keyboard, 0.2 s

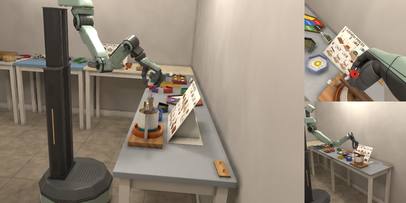R 14 358 1499, 0 100 0, 99 0 12, 25, tips 20 31 149, 31 74 150, 8 76 150, -14 52 67. Base. Camera 632, 2 29 96, 100 -5 0

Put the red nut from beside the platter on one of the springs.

> d1 f1 w1 x15
